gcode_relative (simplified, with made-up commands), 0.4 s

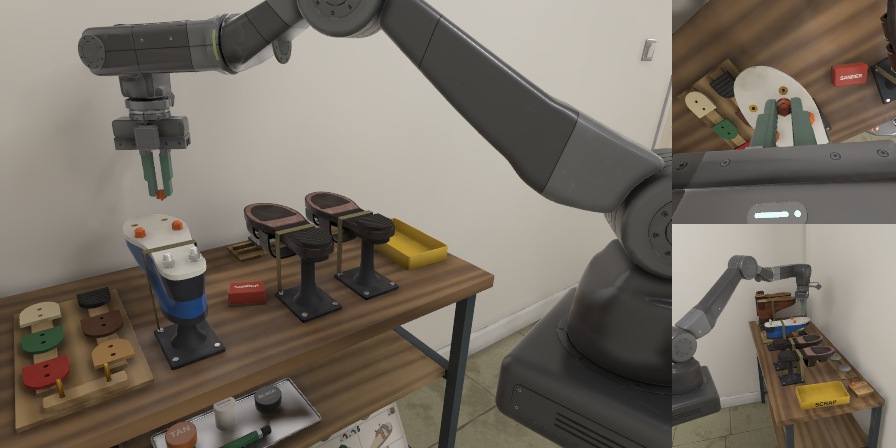R 747 257 213, 0 0 -100, -64 -77 0, 14. Base. Camera 7 589 452, 64 -67 -37, -72 -69 1

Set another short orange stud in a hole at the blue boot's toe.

G91 G1 X0.2 Y-0.3 Z-20.5 A0.0 B0.0 C0.0 S8.8
